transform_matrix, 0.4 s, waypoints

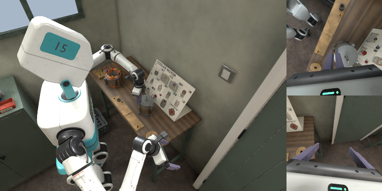R 490 -297 1021, 61 3 -79, 4 -100 0, 128. L 445 169 931, 0 0 -100, 57 82 0, 9. Camera 243 -632 1891, 19 65 -73, 96 -28 0
right matrix: 0.793 0.045 0.607 0.490 0.037 -0.999 0.026 -0.297 0.608 0.002 -0.794 1.021; gripper: 0.128
left matrix: -0.818 0.575 0.000 0.445 0.575 0.818 0.002 0.169 0.001 0.001 -1.000 0.931; gripper: 0.009

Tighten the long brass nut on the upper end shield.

right matrix: 0.793 0.045 0.608 0.489 0.036 -0.999 0.026 -0.297 0.608 0.002 -0.794 1.021
left matrix: -0.815 0.580 0.000 0.445 0.580 0.815 0.002 0.168 0.001 0.001 -1.000 0.932; gripper: 0.024
